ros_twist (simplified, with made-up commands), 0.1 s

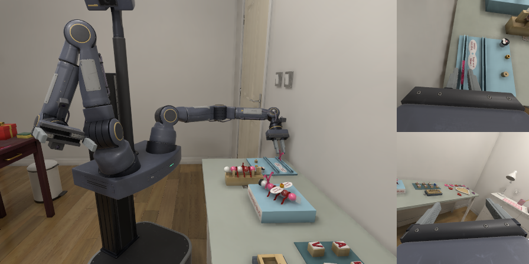R 174 -395 277, 95 -31 -7, -25 -87 42, 110. L 632 414 64, 31 -55 -77, -87 -49 0, 22. Base. Camera 710 -710 442, -43 86 -25, 89 45 0

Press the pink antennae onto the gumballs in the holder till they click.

right_twist: {linear: {x: 0.000, y: 0.000, z: 0.000}, angular: {x: 0.00, y: 0.00, z: 0.00}}
right_gripper: {position: 0.110}
left_twist: {linear: {x: 0.001, y: -0.006, z: -0.015}, angular: {x: 0.00, y: 0.00, z: 0.00}}
left_gripper: {position: 0.022}
cmd_vel: {linear: {x: 0.000, y: 0.000}, angular: {z: 0.00}}
